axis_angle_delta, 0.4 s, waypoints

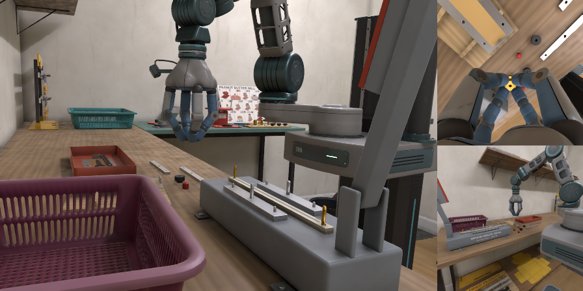R 493 -33 133, 1 0 -100, -97 23 -1, 13, tips 0 -16 157, 16 0 157, 0 16 157, -16 0 157. Camera 871 663 230, -54 -83 -15, -84 54 3

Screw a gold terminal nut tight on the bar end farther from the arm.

position: -0.9 12.6 0.0; rotation: -0.01 0.02 1.00 22.5; gripper: 0.0; thumb: 0.0 1.1 -0.5; index: -1.7 0.0 -0.9; middle: 0.0 -1.8 -0.9; ring: 1.7 0.0 -0.9
